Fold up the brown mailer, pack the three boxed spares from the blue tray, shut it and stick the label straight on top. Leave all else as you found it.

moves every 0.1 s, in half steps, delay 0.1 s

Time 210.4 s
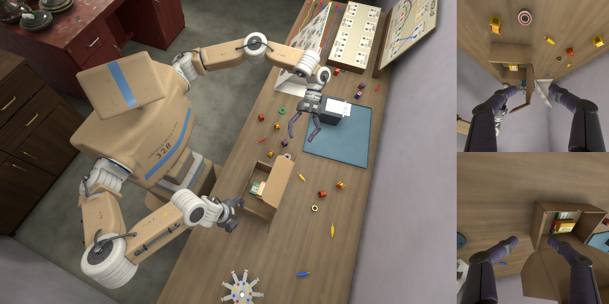C564 R510707290539591516531471591051t500466646i500533647e435635253 L572696364479561423596501474053t500535646i500465647e525651435

R538482453502454472500 L490514481t500501500i500498500
R523478450496442462500 L491504492t500505501
R517476446493436458500
R517476446491434455500
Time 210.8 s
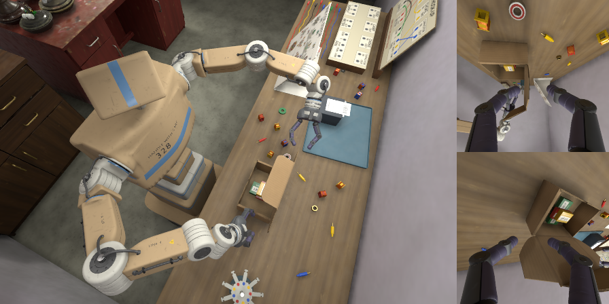C564 R520705280546583531497466594051t500466646i500533647e431640249 L573700359478558421596500473047t500533645i500469646e526655433

R519474449491434455500
R517476448491434457500
R518476451493436458500
R519480459494442460500
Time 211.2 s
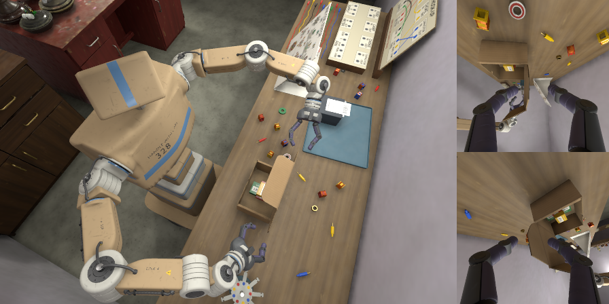C564 R524700269551570550446480582051t500466646i500533647e430645246 L573700359478558421596500473050t500534646i500467646e526655433

R519492479497452467500
R518504502499468475500
R513512517503486484500
R508512520504496491500
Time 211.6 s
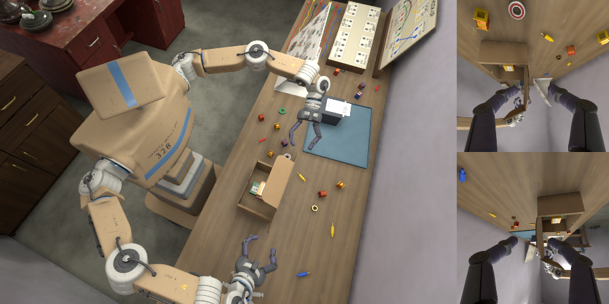C564 R528699264546561565419498559051t500466646i500533647e439650250 L573700358478558421596500474050t500534646i500467646e526655433

R501508515
hold
hold
hold
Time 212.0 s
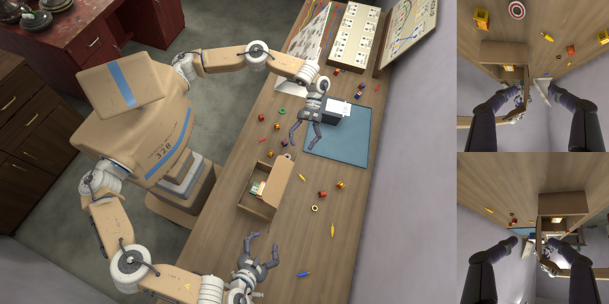C564 R530700267547558567418500557051t500466646i500533647e439653249 L573700359478558421596500473050t500534646i500467646e526655433

hold
hold
L495498503
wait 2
L493498503
hold
R497498504t500505500i500495500 L494498501t500495500i500504500
R498500510 L491500496498498500500
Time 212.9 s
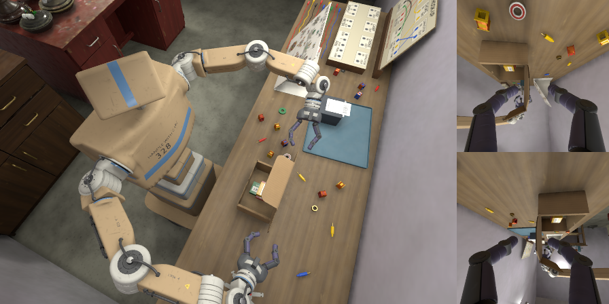C564 R530700267547558567418500557051t500466646i500533647e439653249 L572701359478558421596500473050t500534646i500467646e526655433

R501504516498502498500t500505500i500495500 L484504488498498498500i500504500
R501508527497504495500t500505500i500495500 L478508479499496496500t500495500i500504500
R501510535497504495500t500505500i500495500 L472510470499494494500i500504500
R502510537495504495500t500505500i500495500 L470512469499494494500t500496500i500504500
